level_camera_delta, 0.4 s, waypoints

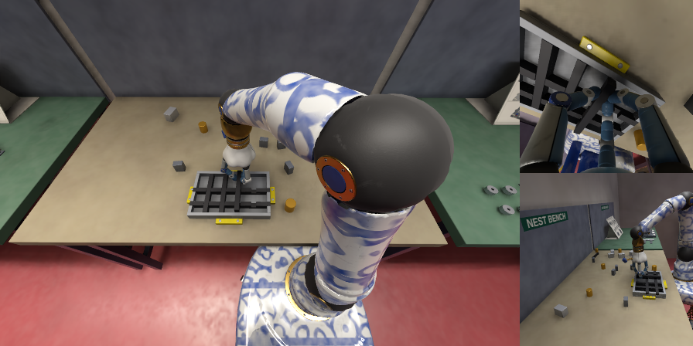R -61 512 340, -3 100 -8, 100 3 0, 8, tips 0 -18 146, 7 6 143, -7 6 143. Base. Head 0 55. Camera 1417, 0 82 57, 100 0 0

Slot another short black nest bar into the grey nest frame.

R501507502500500500492t500525485i499484494m503483493 E499500
